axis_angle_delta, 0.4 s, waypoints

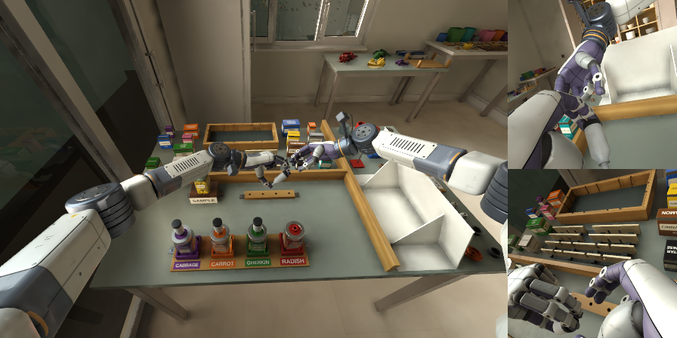R 622 -173 208, -37 79 -50, 91 19 -37, 46, tips 15 16 124, 23 77 125, 6 77 125, -10 40 66, -21 39 60. L 596 -106 171, -20 -58 -79, -39 78 -48, 60, tips 15 -9 124, 24 -84 126, 6 -84 125, -10 -42 56, -22 -41 51. Base. Camera 130 -3 699, 70 -3 -72, -4 -100 0

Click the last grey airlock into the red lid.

right position: -1.5 3.2 -1.9; rotation: -0.83 -0.38 0.41 1.2; gripper: 4.4; thumb: 0.0 0.3 0.0; index: 0.0 -0.3 0.0; middle: 0.0 -0.3 0.0; ring: 0.0 0.0 0.0; little: 0.1 0.0 0.0
left position: 0.0 0.0 0.0; gripper: 4.6; thumb: 0.1 -1.2 -0.1; index: 0.0 0.6 0.0; middle: 0.0 0.7 -0.1; ring: 0.0 0.1 0.0; little: 0.1 0.1 0.1
base: 0.0 0.0 0.0
